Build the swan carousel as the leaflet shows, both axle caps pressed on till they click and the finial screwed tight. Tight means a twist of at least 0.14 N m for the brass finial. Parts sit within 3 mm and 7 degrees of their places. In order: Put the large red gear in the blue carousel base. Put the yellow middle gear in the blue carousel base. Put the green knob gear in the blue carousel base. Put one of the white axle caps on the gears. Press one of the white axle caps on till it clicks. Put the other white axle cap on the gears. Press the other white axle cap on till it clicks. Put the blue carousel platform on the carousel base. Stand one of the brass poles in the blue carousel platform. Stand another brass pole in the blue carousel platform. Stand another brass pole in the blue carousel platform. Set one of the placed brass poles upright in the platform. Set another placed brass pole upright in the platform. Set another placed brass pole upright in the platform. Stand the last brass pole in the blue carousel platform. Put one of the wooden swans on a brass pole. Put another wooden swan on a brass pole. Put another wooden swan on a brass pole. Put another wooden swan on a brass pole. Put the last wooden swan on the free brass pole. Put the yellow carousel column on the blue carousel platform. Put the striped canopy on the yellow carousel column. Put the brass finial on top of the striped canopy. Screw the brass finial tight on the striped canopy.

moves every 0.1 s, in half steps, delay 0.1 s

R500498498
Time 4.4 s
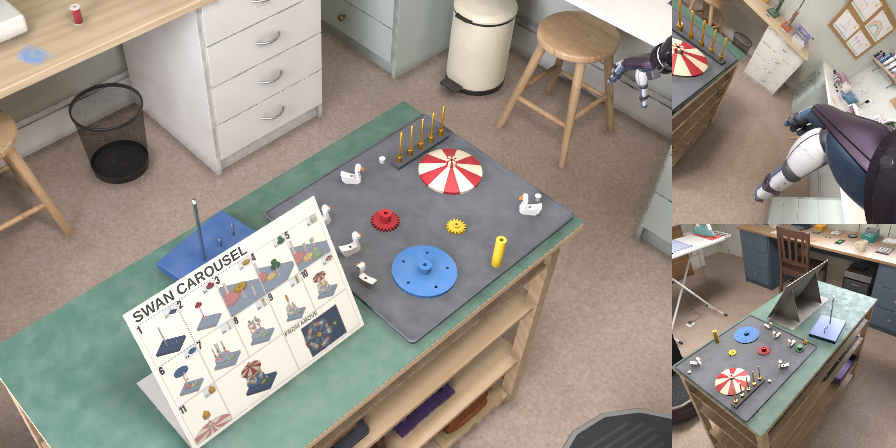C547 R660794618500600500448500585081t513490603i518589604m503590605r489590602l476588586e730764565

Rm500499500
Ri498500500m500484499r500491501l500498501
Ri496500500m500463488r500464495l502480506
Ri496500500m501453468r502446473l505455497
Ri497500500m502464463r502456456l506448473
Rm501484473l503467461
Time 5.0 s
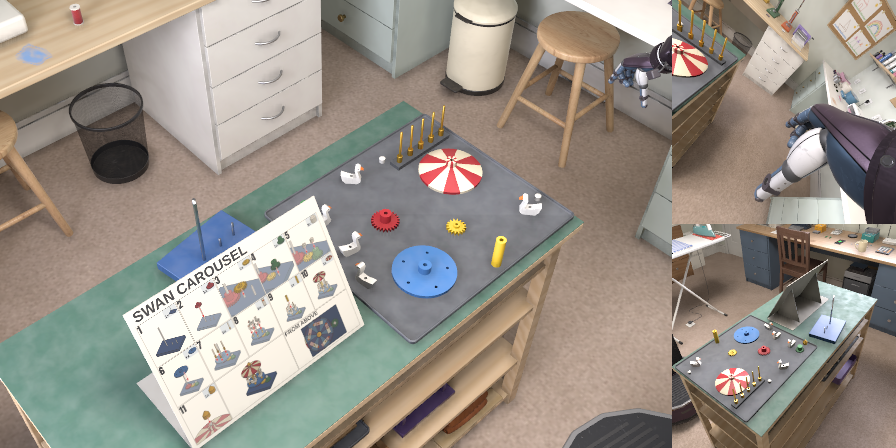C547 R660793618500600500448500585065t513490603i514589604m504545585r490543588l479554589e730764565

Rm501496488l502489470
Rm500499494l500500486
Rm500500496r500501496l501500495
Rm500500497l500501497 B501501503
Rr500501497l500500499 B503504512
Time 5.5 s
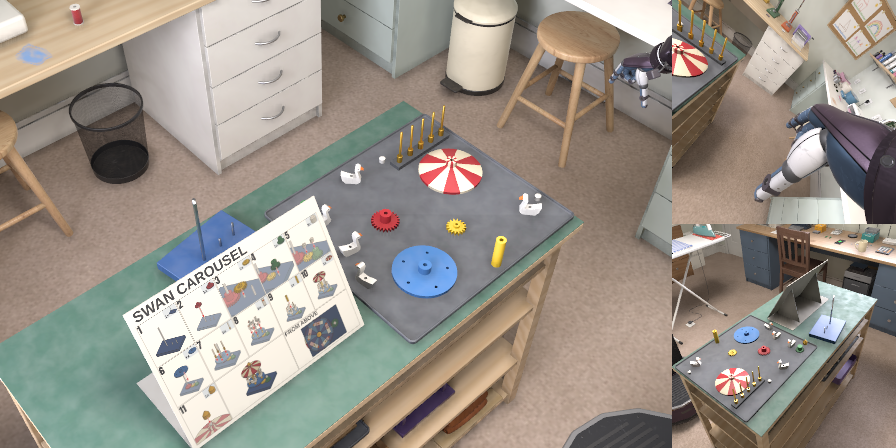C547 R660793618500600500448500585061t513489603i513589604m505537563r491533558l482532551e730764565

Rl500500499 B505509523
B507514535
B510518545
B512522555
B513525562
